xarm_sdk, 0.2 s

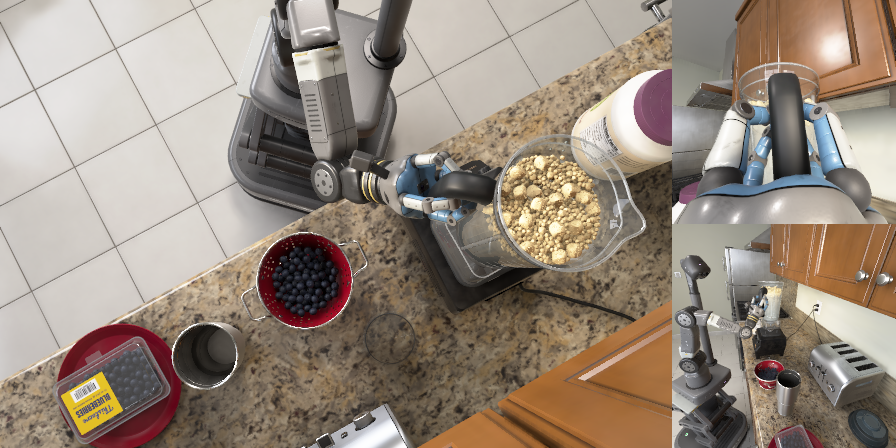R 302 305 425, 4 69 72, 71 49 -50, 0, tips 0 -8 117, 8 0 117, 0 5 117, -4 0 117. Camera 466 172 1149, -12 -1 -99, -28 96 2
arm.set_servo_cartesian([302.2, 305.4, 424.5, -35.0, -28.5, -37.2])
arm.set_gripper_position(1)
arm.move_thumb(0.0, -8.1, 117.3)
arm.move_index(7.6, 0.0, 117.3)
arm.move_middle(0.0, 5.4, 117.1)
arm.move_ring(-3.7, 0.0, 116.6)

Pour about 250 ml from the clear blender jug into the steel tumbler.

arm.set_servo_cartesian([302.5, 303.0, 433.1, -32.1, -26.7, -38.6])
arm.set_gripper_position(0)
arm.move_thumb(0.0, 13.9, 99.7)
arm.move_index(-23.7, 0.0, 88.1)
arm.move_middle(0.0, -23.7, 88.0)
arm.move_ring(23.1, 0.0, 88.3)
